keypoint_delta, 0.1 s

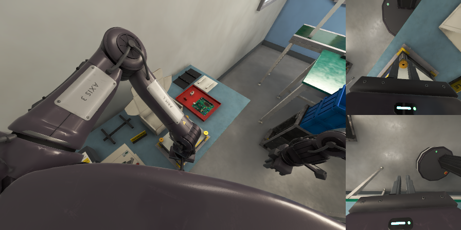R 436 608 112, -1 100 0, -63 -1 -77, 12. L 39 660 144, 0 100 0, -98 0 19, 23. Base. Head 10 58. Camera 740, 0 85 53, 100 0 0

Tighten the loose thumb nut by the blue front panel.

R500500500500500500500500500 L500500500510499499490499501 B500500500 E500500
